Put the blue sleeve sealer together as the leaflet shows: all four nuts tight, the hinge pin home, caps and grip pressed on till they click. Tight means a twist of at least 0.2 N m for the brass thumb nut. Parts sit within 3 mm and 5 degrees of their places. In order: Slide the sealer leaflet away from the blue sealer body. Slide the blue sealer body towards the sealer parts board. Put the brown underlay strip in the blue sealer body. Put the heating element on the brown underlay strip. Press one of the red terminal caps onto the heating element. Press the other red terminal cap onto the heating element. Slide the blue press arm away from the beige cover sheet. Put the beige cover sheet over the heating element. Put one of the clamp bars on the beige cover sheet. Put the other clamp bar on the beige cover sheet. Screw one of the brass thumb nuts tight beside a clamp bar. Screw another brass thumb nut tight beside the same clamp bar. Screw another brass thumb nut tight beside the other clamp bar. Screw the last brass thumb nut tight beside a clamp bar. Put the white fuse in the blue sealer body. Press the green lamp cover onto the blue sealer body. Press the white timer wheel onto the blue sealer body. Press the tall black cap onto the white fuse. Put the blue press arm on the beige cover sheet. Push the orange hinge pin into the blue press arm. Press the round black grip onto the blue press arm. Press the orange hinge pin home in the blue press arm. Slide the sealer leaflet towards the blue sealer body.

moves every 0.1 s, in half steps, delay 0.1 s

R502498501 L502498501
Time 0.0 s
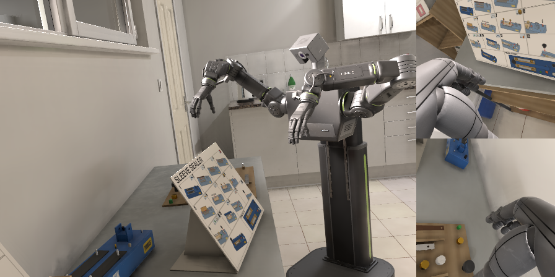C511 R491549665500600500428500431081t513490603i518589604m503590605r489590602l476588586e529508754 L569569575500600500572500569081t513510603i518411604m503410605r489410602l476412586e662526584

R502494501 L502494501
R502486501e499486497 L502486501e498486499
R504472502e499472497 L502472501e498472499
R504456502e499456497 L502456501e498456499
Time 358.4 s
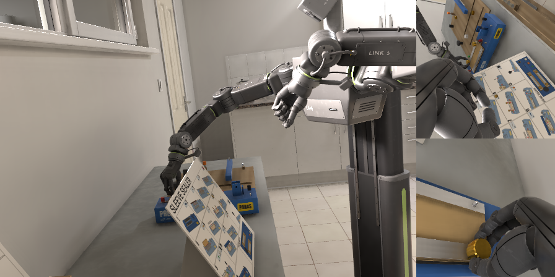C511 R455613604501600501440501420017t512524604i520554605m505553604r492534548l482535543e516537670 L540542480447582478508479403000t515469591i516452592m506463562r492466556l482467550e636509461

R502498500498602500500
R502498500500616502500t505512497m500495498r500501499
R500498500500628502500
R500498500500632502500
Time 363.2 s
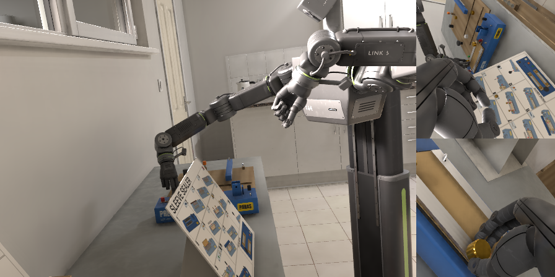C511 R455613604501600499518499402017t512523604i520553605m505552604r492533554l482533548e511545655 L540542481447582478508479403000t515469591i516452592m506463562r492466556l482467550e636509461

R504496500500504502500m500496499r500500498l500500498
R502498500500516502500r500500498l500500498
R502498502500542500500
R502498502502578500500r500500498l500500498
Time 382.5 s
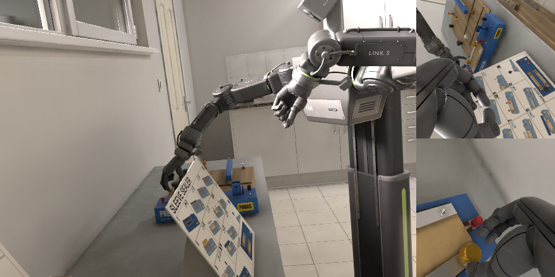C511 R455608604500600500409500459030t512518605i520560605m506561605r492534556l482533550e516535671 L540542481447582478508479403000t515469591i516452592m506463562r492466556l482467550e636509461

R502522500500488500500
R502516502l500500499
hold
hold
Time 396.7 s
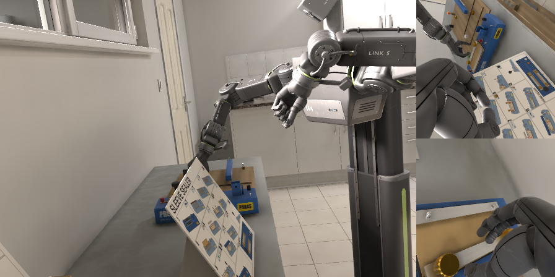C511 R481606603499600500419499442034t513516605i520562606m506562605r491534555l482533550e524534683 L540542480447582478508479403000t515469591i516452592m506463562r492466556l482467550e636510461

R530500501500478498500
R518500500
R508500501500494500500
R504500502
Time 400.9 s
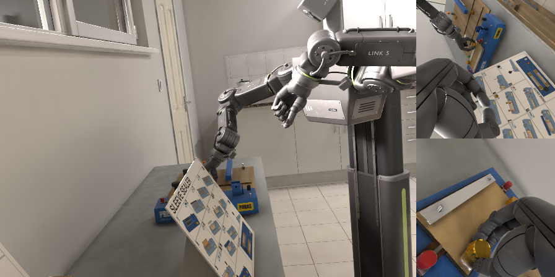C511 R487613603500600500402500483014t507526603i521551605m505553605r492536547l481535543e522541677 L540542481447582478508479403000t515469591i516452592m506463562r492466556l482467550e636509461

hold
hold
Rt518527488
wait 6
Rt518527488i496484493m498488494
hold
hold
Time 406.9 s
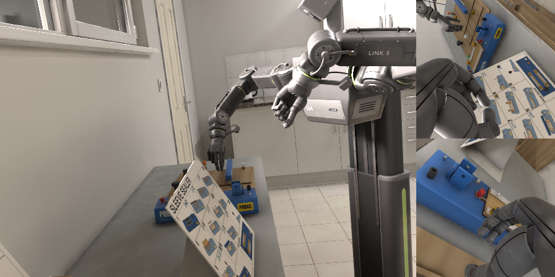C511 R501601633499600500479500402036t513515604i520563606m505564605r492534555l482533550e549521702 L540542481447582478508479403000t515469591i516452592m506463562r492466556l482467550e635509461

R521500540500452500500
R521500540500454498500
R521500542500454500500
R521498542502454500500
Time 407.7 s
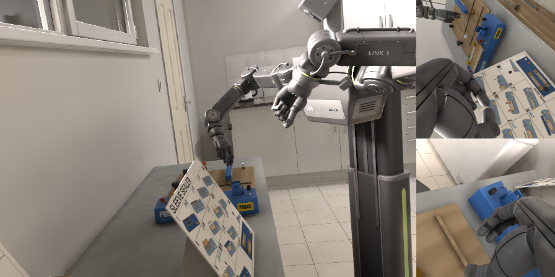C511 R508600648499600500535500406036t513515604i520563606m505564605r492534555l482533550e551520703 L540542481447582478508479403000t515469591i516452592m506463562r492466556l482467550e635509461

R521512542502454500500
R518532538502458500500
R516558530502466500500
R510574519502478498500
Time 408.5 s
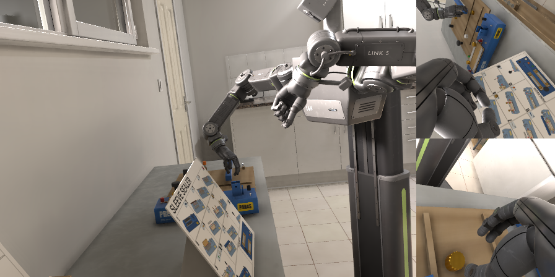C511 R512615656500600500564500423036t513515604i520563606m505564605r492534555l482533550e544524700 L540542481447582478508479403000t515469591i516452592m506463562r492466556l482467550e635509461

hold
hold
hold
hold
R500512500
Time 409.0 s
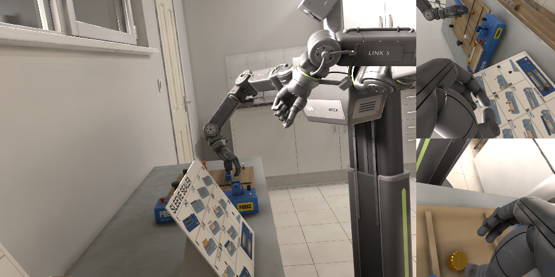C511 R512616656500600500564500423036t513515604i520563606m505564605r492534555l482533550e544525699 L540542481447582478508479403000t515469591i516452592m506463562r492466556l482467550e635509461

R500528500
R500548500
R500560502t500502500i500496499m500497500
R500554502t500504500i500494499m500495500
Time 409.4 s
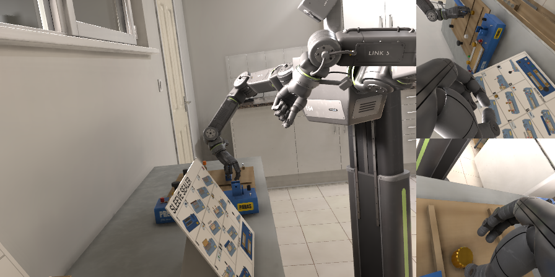C511 R512621656500600500564500423036t513515604i520563606m505564605r492534555l482533550e542527698 L540542481447582478508479403000t515469591i516452592m506463562r492466556l482467550e635509461

R500540500i500495500
R502522500t500504500i500496500m500495500
Rt500503500i500496500m500495500
Rt500503500i500496500m500495500
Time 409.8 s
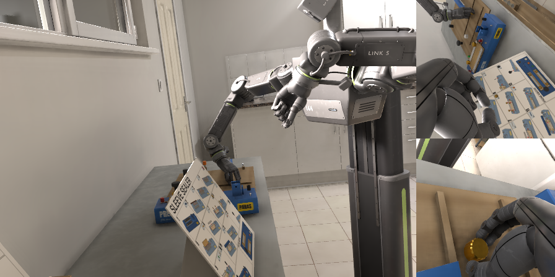C511 R511628656500600500564500423026t513520604i520557605m505558605r492534555l482533550e539530695 L540542481447582478508479403000t515469591i516452592m506463562r492466556l482467550e635509461

Rt500503500i500496500m500495500
Rt500503500i500498500m500495500
Rt500499500i500501500m500495500
Rt500503499i499498499m500499499
Rt500508498i499496499m500498498r500500498l500500498
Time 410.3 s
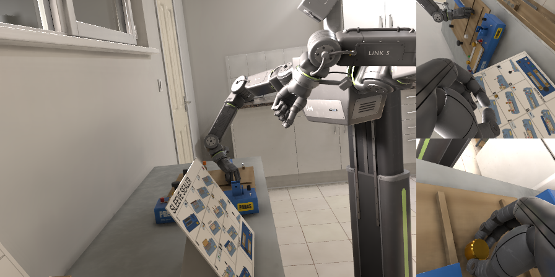C511 R512628656500600500564500423021t513521604i520555605m505553606r492534555l482533550e539530695 L540542481447582478508479403000t515469591i516452592m506463562r492466556l482467550e635509461

Rt500507499i500497500m500499499
R502496500t500505499i500498500r500500497l501500498
R502484500t500506499i500497499m500497499l501500498
R502468500r500500498
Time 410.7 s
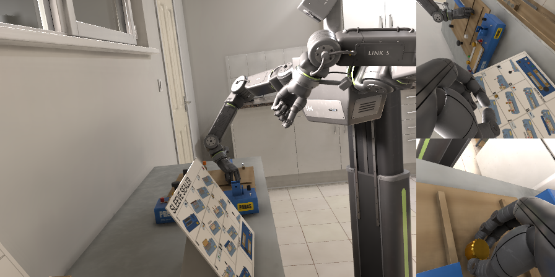C511 R511628656500600500564500423020t513522604i520554605m505554605r492533553l482533548e539530695 L540542481447582478508479403000t515469591i516452592m506463562r492466556l482467550e635509461

R502442500t501507499i499495499m500495499r500500498l500500498
R500418500r500500498l500500498
R499398490498500500500t501508498r500500498
R493390477498502500500t501510498m499496498r500500498l500501498
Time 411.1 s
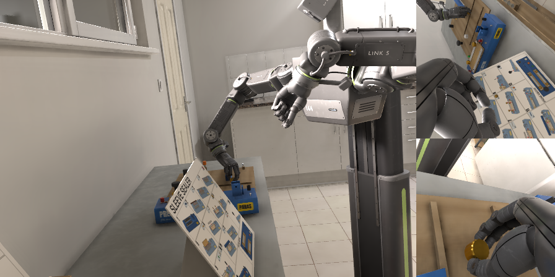C511 R511620656500600500564500423019t513522604i520554605m506553606r492533551l482533546e542526698 L540542481447582478508479403000t515469591i516452592m506463562r492466556l482467550e635509461

R482404448500506500500
R473426421500508500500t501511497i499495498m499495497r500501498
R464456395500510498500m500495498l500501499
R458478384498512498500
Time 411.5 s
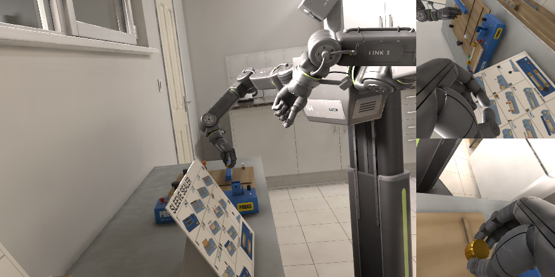C511 R509603649499600500562501422018t513522604i520554605m505553605r492534549l482534544e545523700 L541542481447582478508479403000t515469591i516452592m506463562r492466556l482467550e635509461

R458492380498514500500
R458498380498514500500t500510498r499501499l500500499
R460498380500514502500
R460498380500514500500e430530436
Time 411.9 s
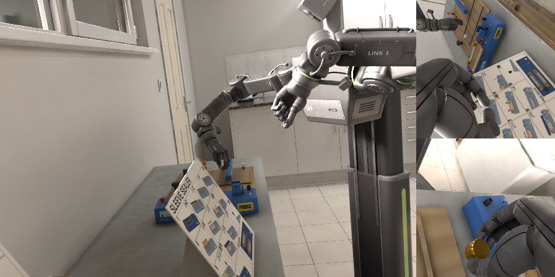C511 R501601629500600500556500417018t513522604i520554605m505553605r492534548l482535543e535528693 L540542481447582478508479403000t515469591i516452592m506463562r492466556l482467550e635509461

R460498380500514502500e431526429
R458498380498512502500e433522423
R458498380498512502500
R458500384498512502500
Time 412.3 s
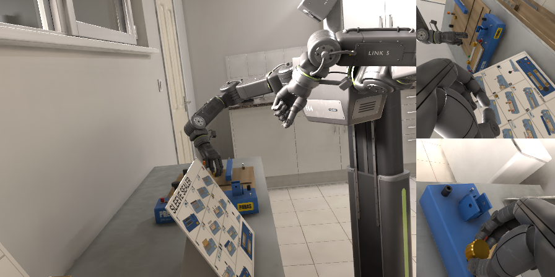C511 R494601608500600501550501413018t513522604i520554605m505553605r491535547l482535543e523533681 L540542481447582478508479403000t515469591i516452592m506463562r492466556l482467550e636509461

R464510395498512502500
R470522415498510502500
R482534446
R491538475500504502500
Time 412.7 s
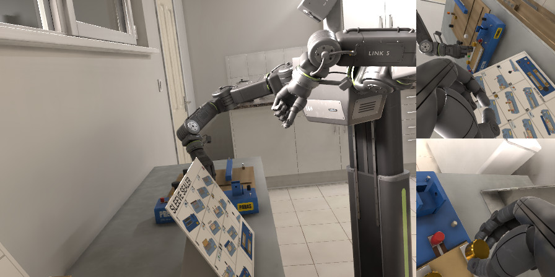C511 R487602589500600500544500410018t513522604i520554605m505553605r491535547l482535543e514537668 L540542480447582478508479403000t515469591i516452592m506463562r492466556l482467550e636510461

R499528494
hold
Rt501507499i500497500m500497499r500501500
Rl500500501
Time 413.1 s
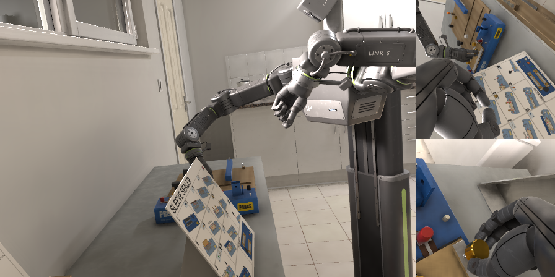C511 R486607586500600501542501409018t513522604i520554605m505553605r491535547l482535543e513540664 L540542480447582478508479403000t515469591i516452592m506463562r492466556l482467550e636510461

Rt501507498i500496499
Rr500500501
Re506516501
Re512536501
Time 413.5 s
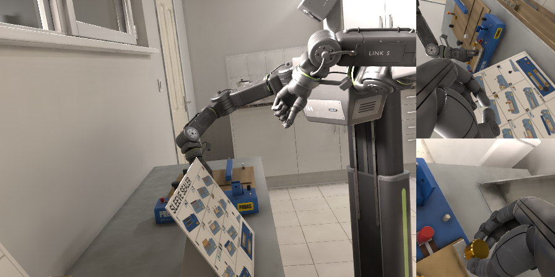C511 R486607586500600501542501409019t513522604i520554605m505553605r491536547l481535543e513540664 L540542480447582478508479403000t515469591i516452592m506463562r492466556l482467550e636510461

Re518552500
Re522558497
Re523562493
Re525562491
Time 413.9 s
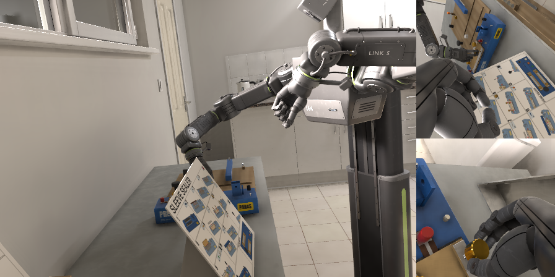C511 R486607586500600500542500409019t513522604i520554605m505553605r491536548l481535544e516547664 L540542480447582478508479403000t515469591i516452592m506463562r492466556l482467550e636509461

R502500500e526564485
Re528564481
Rt500508498i499496499m500496498
R502500502t501509498i499495499r500500499e513528488
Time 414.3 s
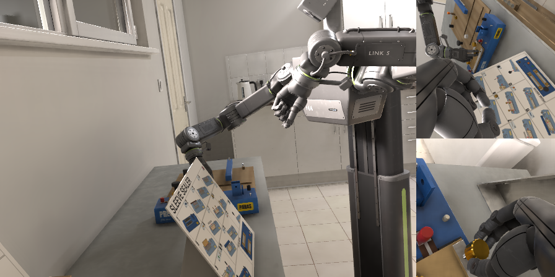C511 R486607586500600500542500409019t513522604i520554605m505553605r491536548l481535544e520558662 L540542480447582478508479403000t515469591i516452592m506463562r492466556l482467550e636509461

Rt501510498
Rr500501499l500500499
hold
hold
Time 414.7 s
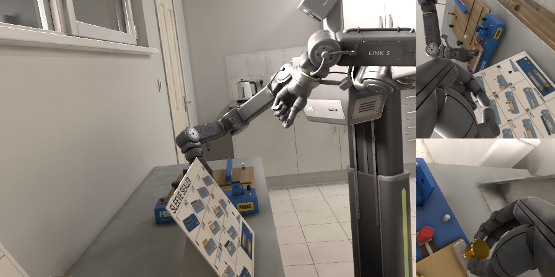C511 R486607586500600500542501409018t513522604i520554605m505553605r491536547l481535543e522562661 L540542480447582478508479403000t515469591i516452592m506463562r492466556l482467550e636509461

R502502502
R502506502500500498500
R502510502500500496500
R502512500
R500512500
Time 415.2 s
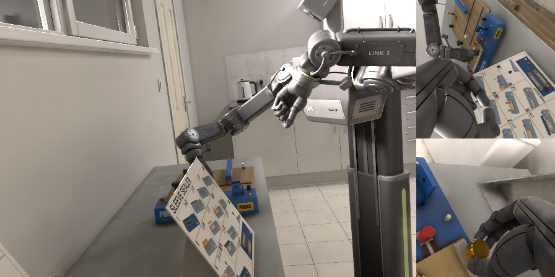C511 R486608586501600500542500409018t513522604i520554605m505553605r492536547l481535543e522562661 L540542480447582478508479403000t515469591i516452592m506463562r492466556l482467550e636509461

R500510500
R502506500
R504506502
R504506502
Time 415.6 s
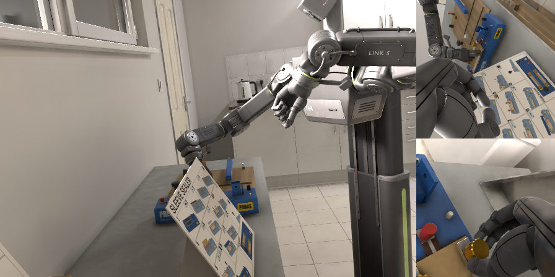C511 R486610586502600500542500409018t513522604i520554605m505553605r492536547l481535543e522563660 L540542480447582478508479403000t515469591i516452592m506463562r492466556l482467550e636509461

R502506504
R500506504
R500506502
Ri499494498m500495498
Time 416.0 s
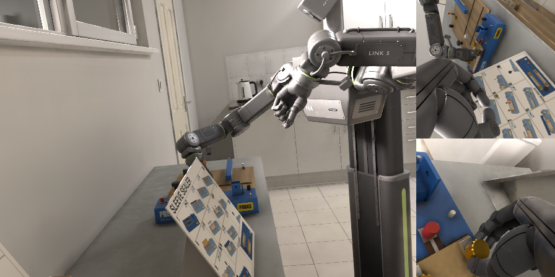C511 R486612586502600500542500409018t513523604i520554605m505553605r492536547l481535543e523563660 L540542480447582478508479403000t515469591i516452592m506463562r492466556l482467550e636509461

hold
R500504502500522500500
R500504502502562500500
R500502504502598502500
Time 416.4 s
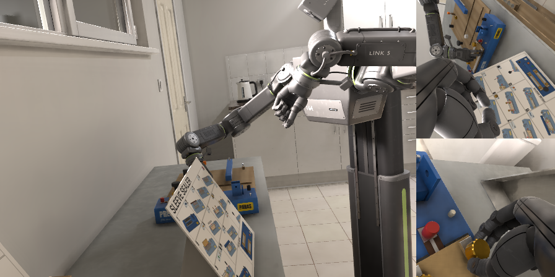C511 R486612586501600500540500408018t513523604i520553605m505553605r492536547l481535543e523563660 L541542480447582478508479403000t515469591i516452592m506463562r492466556l482467550e636509461

R502502504502618502500
R502502504500622502500
R502502504500624500500
R502500504498602502500
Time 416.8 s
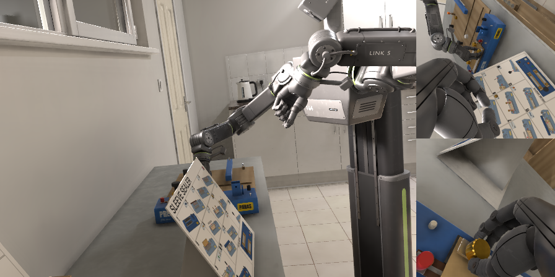C511 R486612586501600502478502402018t512523604i521553605m505553605r492536547l481535543e529564670 L541542480447582478508479403000t515469591i516452592m506463562r492466556l482467550e636509461

R502500502498564502500t503510497m500496499
R502500502498528502500
hold
hold
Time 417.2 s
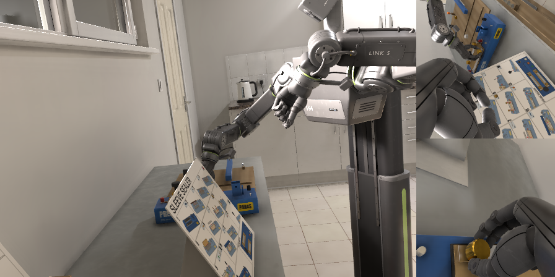C511 R486612586501600501438501422018t512523604i521553605m505553605r492536547l481535543e533567671 L540542480447582478508479403000t515469591i516452592m506463562r492466556l482467550e636509461

hold
R502502500500488502500t502505499i499497499m500498499e502504500
R504502500498472504500t499500500i500500501m500500501
R504502500498436502500t500499500i500501500m500501500
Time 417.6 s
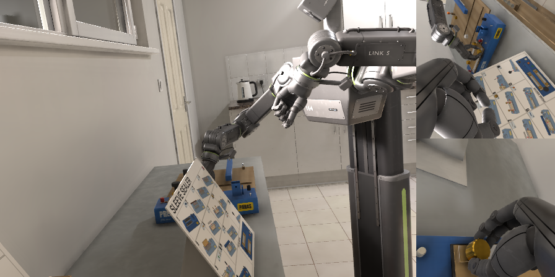C511 R486612586501600501438501421018t512523604i521553605m505553605r492536547l481535543e533567671 L540542480447582478508479403000t515469591i516452592m506463562r492466556l482467550e636509461

R504502502500404500500t500499500i500502500m500502500
R500498502500384500500t500498500i500503499m500502499
R500496502498376500500t500501500i499497500m500499500r500497508l501498507
R502496500498372498500t501506499i499497499m500497499
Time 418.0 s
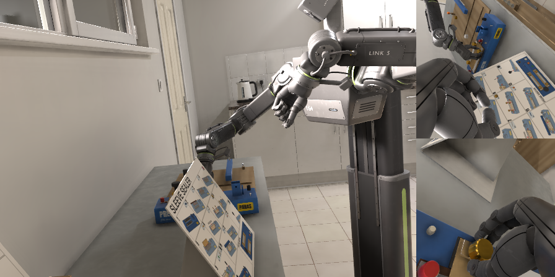C511 R487613586500600502481501402022t512521604i521555605m505555605r492536547l481535543e529563671 L540542480447582478508479403000t515469591i516452592m506463562r492466556l482467550e636509461

R502494500498384498500t501512498i499494499m500494498r500499505l501499504e446480430
R502494500498452498500t501515496i499492498m500492497r500501498l500501499e465472474
R500496500500534500500r500500498l501500498
R500496502500594500500t499515496r500500498l501500498
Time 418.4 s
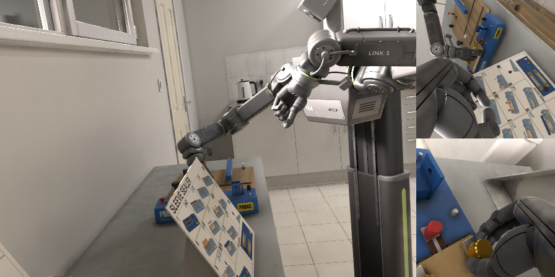C511 R487613586500600500543500410018t514523604i520553605m505553605r492534553l482533548e521560662 L540542480447582478508479403000t515469591i516452592m506463562r492466556l482467550e636509461

R502496502500616500500r500500498l501501498
R500496502498620500500l500500498
R500496500498620502500r500500498l500500498
R500496500496620502500
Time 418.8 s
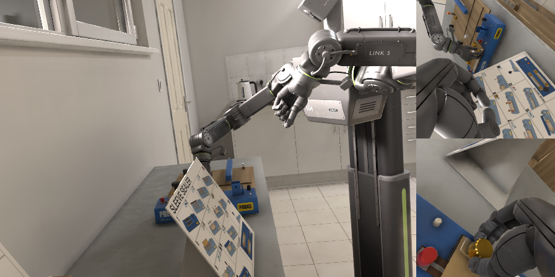C511 R487613586501600502484502401017t512524604i520553605m506554605r492534550l482534545e526558671 L541542480447582478508479403000t515469591i516452592m506463562r492466556l482467550e636510461

R500496500496620502500t502513496m499492497r500501498l500501498
R500496500498622502500
R500496502498610502500t502510497i499496499m499494498r500500499l500500499
R500496502500544502500t500504499i500499499m500498499r500499501l500499501
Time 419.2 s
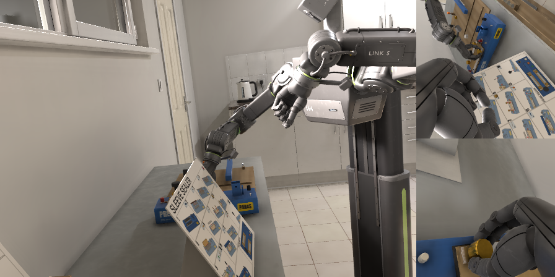C511 R487613586501600500424501435017t512524604i520552605m505554605r492535548l482534543e531564672 L540542480447582478508479403000t515469591i516452592m506463562r492466556l482467550e636510461

R500498502500464502500t499500500i500501500m501501500
R500498502502406500500t500499500m501502500
R500498504500384500500t500499500i500502500m500503500
R500498504500380500500t499498500i500503500m500503500
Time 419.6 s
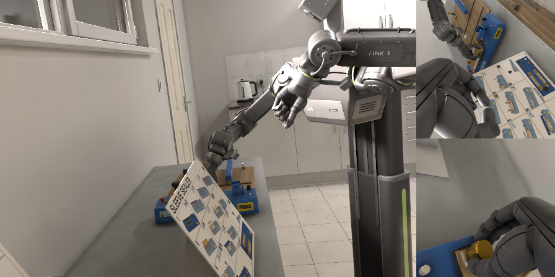C511 R487613586500600501424501435020t513522605i520554605m506555605r492534549l482533544e531565671 L540542480447582478508479403000t515469591i516452592m506463562r492466556l482467550e636510461

R500498502498380498500t499498500i500503500
R498496500498380498500
R500494500498378498500t501504500i499497500m499497500r500500506l501499506
R502494498498376498500t501506500i499495500m499495500
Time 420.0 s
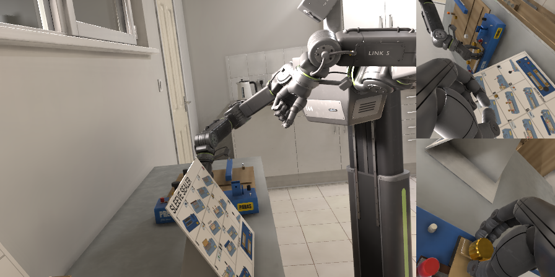C511 R487613586500600502484502401025t512520604i520557605m506558605r492534549l482533544e525557672 L540542480447582478508479403000t515469591i516452592m506463562r492466556l482467550e636510461

R502496500498390498500t501506500l500500505
R502496500498458498500t501500500i500500499m500495500e483496472
R502498500498536498500t500506498i500497499m500499499
R502498502500594500500t499512496i499494498m500497498r500500498l500500498
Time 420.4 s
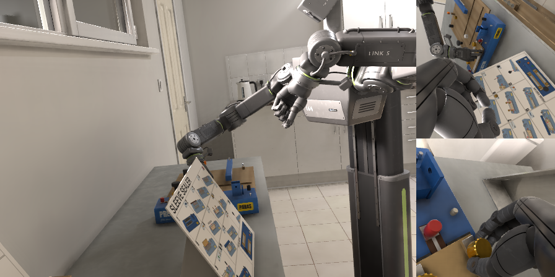C511 R486613586499600501543501410020t514522605i520555606m505554606r492534555l482533550e520557662 L540542480447582478508479403000t515469591i516452592m506463562r492466556l482467550e636510461

R502498504498614500500t500517495i499492498m500496497l501500498
R504496502498620500500i499492498r500500497
R504496500496620500500t503514496m500495498l501501498
R504496498496620500500i498491498m500494498r500500498
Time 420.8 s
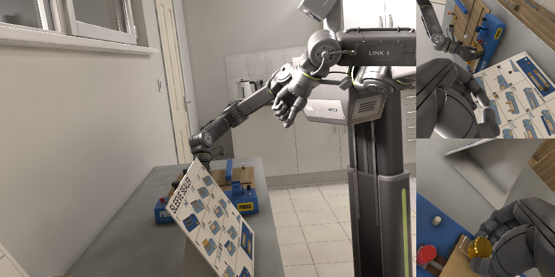C511 R486613586500600502485502401016t510526604i520555605m505554605r492534553l482533548e524555672 L541542481447582478508479403000t515469591i516452592m506463562r492466556l482467550e636509461

R502496498496620502500t505513496r500500498l500500498
R502496498498622502500r500500498l500500498e519556470
R500496500498610502500t505510497i499494498m500496498
R500496498500544502500t501504499i500498499m500499499r500500501l500501500
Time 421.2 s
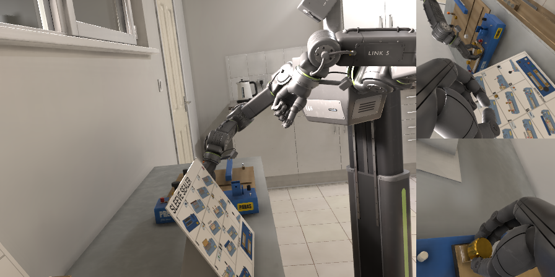C511 R486613586501600500424501435016t510525604i520554606m505554605r492534551l482533546e529561672 L540542481447582478508479403000t515469591i516452592m506463562r492466556l482467550e636509461

R502498498500466502500t499500500i500501500m500501500l500500501
R502498500502406502500t499500500i500502500m500502500
R502498502500384500500t500499500i500503500m500503500
R500498502500380500500t500499500i500503500m500503500
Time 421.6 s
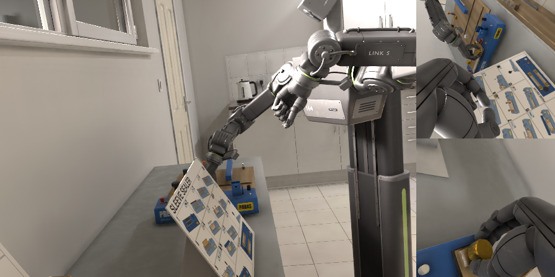C511 R487613586500600501424501435020t510523604i520555605m505555605r492534552l482534546e529561672 L540542480447582478508479403000t515469591i516452592m506463562r492466556l482467550e636509461

R498496502498380498500t500498500m500502500
R498496500498380500500
R500496500498380498500t503504500i500497500m500498501r500500504l500499504
R502496498498378498500t503506500i500495500m500496501
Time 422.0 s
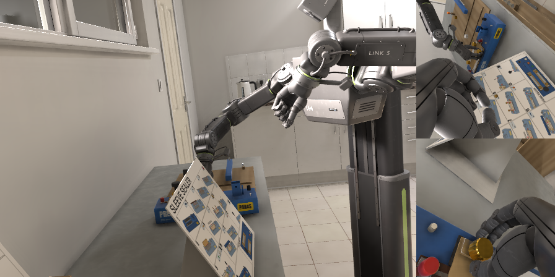C511 R486613586500600502485502401024t510521604i520558605m505558605r492534552l482533547e523553672 L540542480447582478508479403000t515469591i516452592m506463562r492466556l482467550e636509461

R502496500498384498500i500495500
R504494498498416498500t501500500i500499500m500495500
R504496498498456498500t500506499i500497499m500498499l500500499
Rt499512496i499495498m500496497r500500498l500500498
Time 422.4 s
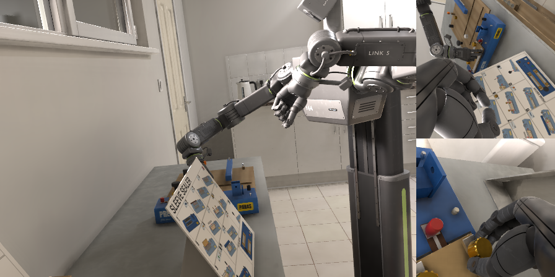C511 R486613586499600500549501413020t513523605i520555606m505555606r492534556l482532550e518555662 L540542480447582478508479403000t515469591i516452592m506463562r492466556l482467550e636509461

Rt500516495i499494498l501500498
Rt499514496i499496499m500498499r500500497l501501498
Rt500515496i499494499m500496499l501501498
R504496500500510500500t501516495i499493498r500500498
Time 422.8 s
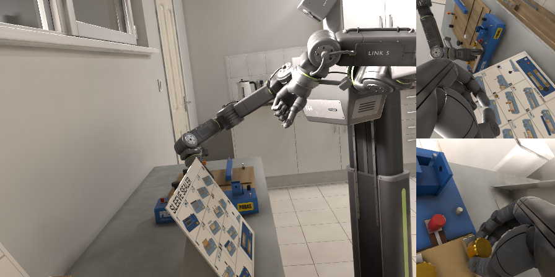C511 R486613586499600500554500416018t512524604i520554605m505554604r492534554l483533548e518555660 L540542481447582478508479403000t515469591i516452592m506463562r492466556l482467550e636509461

R504498500500526500500m500495498r500500498l500500498
R504498500500558500500r500500498l500500498
R502498500500586500500i499494498r500500498e523486556
R502498500500606500500
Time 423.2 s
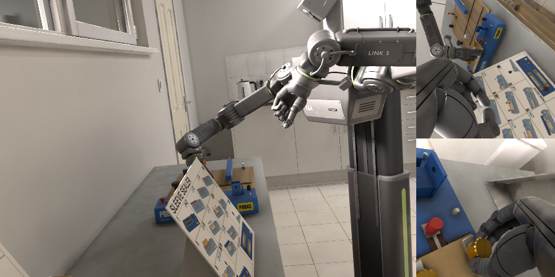C511 R486613586499600500542501409017t511524604i520554605m505554605r492534551l482533546e519555663 L540542481447582478508479403000t515469591i516452592m506463562r492466556l482467550e636509461

R502498502500612500500r499500498l500500498
R502498500498614500500
R504498500498614500500
R504498498496614500500r500501499l500501499
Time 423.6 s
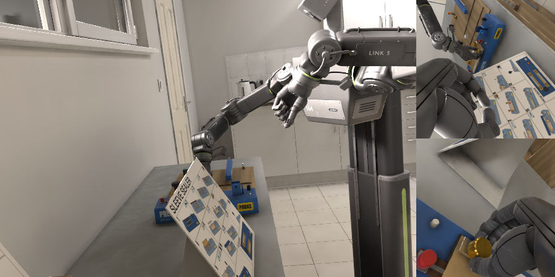C511 R486613586500600502478502402017t511524604i520554605m505554605r492534549l482533544e523552673 L541542480447582478508479403000t515469591i516452592m506463562r492466556l482467550e636510461

R502498500496614502500
R500496500498614502500
R500496500498602502500t503511497i499495499m500496499
R500496498500536502500t501504499i500498499m500499499
